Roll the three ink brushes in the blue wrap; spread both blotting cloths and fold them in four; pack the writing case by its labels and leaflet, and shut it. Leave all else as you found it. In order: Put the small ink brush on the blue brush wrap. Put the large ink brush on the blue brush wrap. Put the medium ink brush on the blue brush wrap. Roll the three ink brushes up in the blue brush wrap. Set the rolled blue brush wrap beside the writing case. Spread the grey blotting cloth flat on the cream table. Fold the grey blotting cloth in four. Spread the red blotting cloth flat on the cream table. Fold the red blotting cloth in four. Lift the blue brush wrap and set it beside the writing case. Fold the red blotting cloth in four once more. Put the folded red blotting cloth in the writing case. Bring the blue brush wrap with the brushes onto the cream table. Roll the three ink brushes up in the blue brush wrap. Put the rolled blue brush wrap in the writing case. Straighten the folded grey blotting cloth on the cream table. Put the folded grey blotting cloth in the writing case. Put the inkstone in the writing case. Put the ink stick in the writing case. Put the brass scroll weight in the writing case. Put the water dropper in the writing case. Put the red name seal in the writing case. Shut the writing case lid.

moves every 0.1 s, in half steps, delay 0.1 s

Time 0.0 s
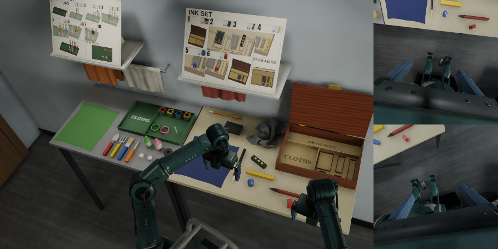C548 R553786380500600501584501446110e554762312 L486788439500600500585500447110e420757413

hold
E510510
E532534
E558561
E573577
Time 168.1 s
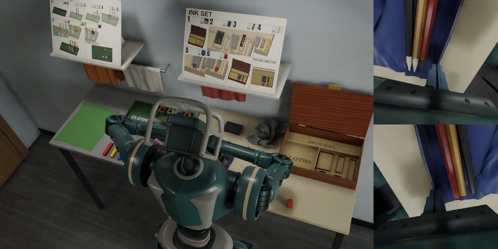C548 R478877500500600500546500589002e545827465 L443877517500600500463500407002e372800523

hold
hold
R502490506496498501500 L501492504496500501500
R504480509494496502500 L502486506493502503500
R507476512493496503500 L506482509491502504500
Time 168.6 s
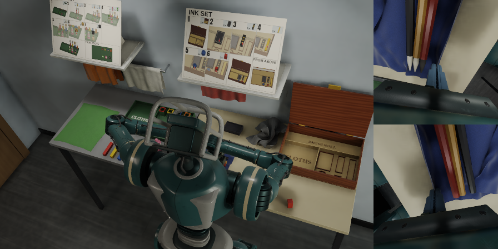C548 R478875501499600498545502589002e545826466 L444876517499600497463497407002e372800524

R508478514491496504500 L504484511491502504500
R507482517490496506500 L504486511491502506500
R507486519490496506500 L504490511490502506500
R509490518489496504500 L507492512489500504500
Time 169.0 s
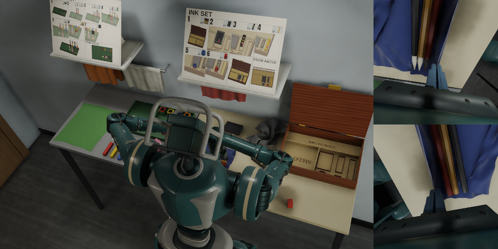C548 R479871504495599491542510590002e545823467 L445873520495599490462489408002e374798525

R509492518489496504500 L508494514489500504500
R507494519488496507500 L506496515487500505500
R507496519488498507500 L506496515488500507500
R510500520488498507500 L506500515488500507500
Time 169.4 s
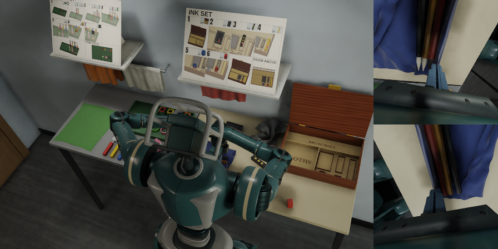C548 R481870508492598482539520590002e543822469 L446872523492598481463480409002e378798527

R510506520487498505500 L508502514487500505500
R509510522488498507500 L506504515487500505500e523498510
R508512520488498507500 L506506515487500505500
R509510518490498506500 L507504512490500506500
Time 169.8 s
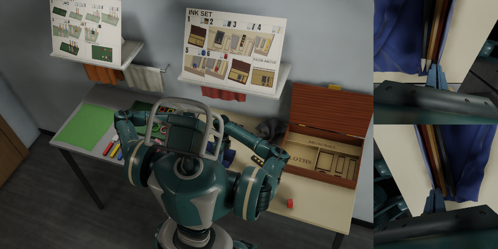C548 R483871512487595472537530588002e541821471 L447872526488595472464470412002e383798529

R507508512493498503500 L506504509491500506500
R502504506496500501500
R501502502
L500500500
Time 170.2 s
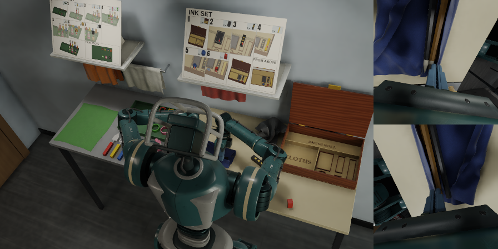C548 R484872514486594469536534587002e539821472 L448873527486594469465466413002e385799530

hold
R500500500500500500512 L500500500499500498512
L500500500
L500500500500500500500
hold
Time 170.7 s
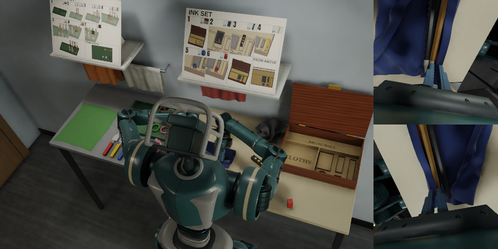C548 R484872514486594469536534587014e539821472 L448873527486594468464466413014e385799530

hold
hold
hold
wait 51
R501500497506500498500 L507500497506500498500
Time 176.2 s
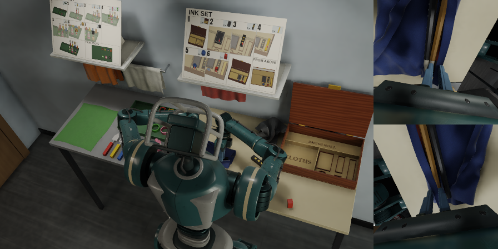C548 R484872514486594469536534587014e539821472 L448873527486594469464466413014e385799530

R501500497511500496500 L517498493511500496500
R502500495516500492500 L523498489516500492500
R502500495518500491500 L525498488518500491500
R502500495520500490500 L522500489518500491500
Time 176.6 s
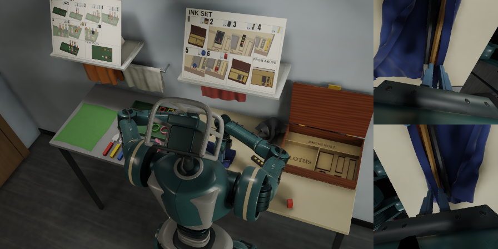C548 R484872513490597479537523590014e542821470 L452873525491597478463476410014e385799530

R500500496520500490500 L518500491520500492500
R499502496520500492500 L511502496520500492500
R499506496520500492500e513496495 L506506498520500490500
R499508498518500491500 L502510499518500491500
